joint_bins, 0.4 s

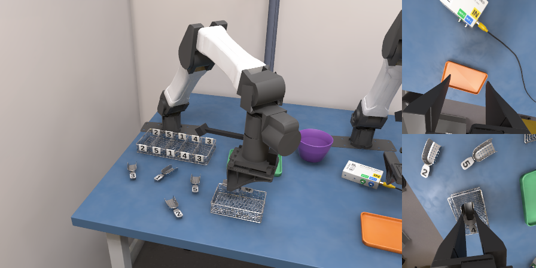R joints 38 40 64 76 93 -40, 405 -80 64, 2 -4 -100, -98 22 -3, 23. L joints 1 25 77 78 90 -1, 398 296 109, 0 -1 -100, 4 100 -1, 75. Camera 1067 -59 580, -86 -12 -50, -14 99 1

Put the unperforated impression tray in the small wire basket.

128 129 132 122 127 125 46 128 128 128 128 128 128 255
